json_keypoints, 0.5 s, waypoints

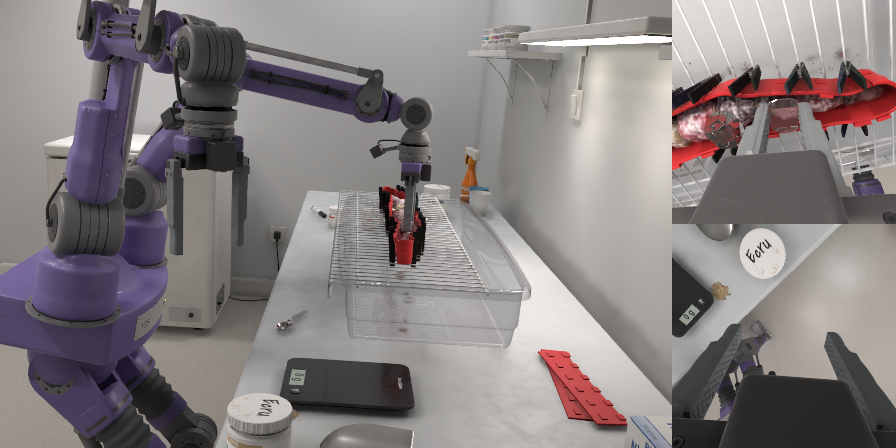R 232 -534 313, 0 0 -100, -74 -67 0, 80. L 546 98 209, 0 0 -100, -19 -98 0, 27. Camera 412 -1460 561, -1 97 -23, 100 3 6
{"right": {"points": [231.4, -533.9, 432.6, 268.7, -500.4, 312.7, 194.6, -567.6, 312.5]}, "left": {"points": [545.5, 98.7, 328.7, 541.3, 75.5, 208.8, 550.0, 121.2, 208.6]}}

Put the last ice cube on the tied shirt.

{"left": {"points": [545.6, 98.7, 318.5, 542.2, 80.2, 198.5, 549.1, 116.5, 198.4]}}
